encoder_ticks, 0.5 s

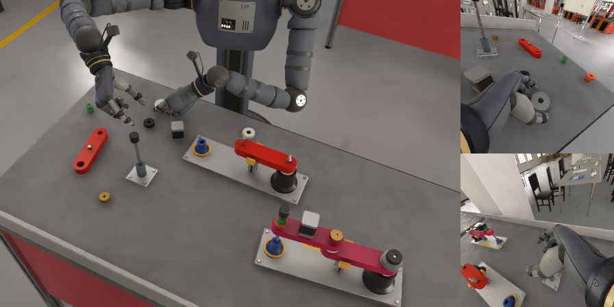R joints 98 60 -83 90 100 -45 56, 651 -227 261, 13 75 -64, 98 -17 0, 40, tips 15 9 124, 15 84 126, 6 44 75, -10 40 66, -21 39 60. L joints 37 4 -62 109 36 -63 63, 365 -223 22, -36 -62 -70, -86 50 0, 41, tips 15 -8 124, 15 -85 126, 6 -43 74, -10 -40 66, -21 -39 59. Torso joints 592. Base. Camera 1448 40 1077, -64 -1 -77, -8 100 5
3162,2729,1104,3068,3186,1537,2689,40,15,9,124,15,84,126,6,44,75,-10,40,66,-21,39,60,2464,2091,1345,3285,2458,1336,2760,41,15,-8,124,15,-85,126,6,-43,74,-10,-40,66,-21,-39,59,592,0,0,2048

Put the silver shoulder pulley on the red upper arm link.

3162,2729,1104,3068,3186,1537,2689,40,15,10,124,15,84,126,6,44,74,-10,40,66,-21,40,60,2454,2088,1337,3274,2448,1350,2756,31,15,-15,124,15,-77,126,6,-44,73,-10,-40,66,-21,-40,59,592,0,0,2048
